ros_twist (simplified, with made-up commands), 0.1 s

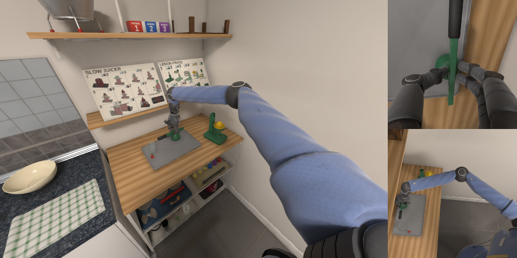R 1032 -128 937, 19 7 -98, 92 35 20, 19, tips 0 -20 176, 15 22 178, -15 20 178. Base. Camera 143 -31 1588, 78 -24 -58, -30 -96 0

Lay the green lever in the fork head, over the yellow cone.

twist: {linear: {x: 0.000, y: 0.000, z: 0.000}, angular: {x: 0.00, y: 0.00, z: 0.00}}
gripper: {position: 0.011}
thumb: {thumb_x: 0.000, thumb_y: 0.015, thumb_z: 0.000}
index: {index_x: 0.000, index_y: -0.012, index_z: 0.000}
middle: {middle_x: 0.000, middle_y: -0.015, middle_z: 0.000}
cmd_vel: {linear: {x: 0.000, y: 0.000}, angular: {z: 0.00}}
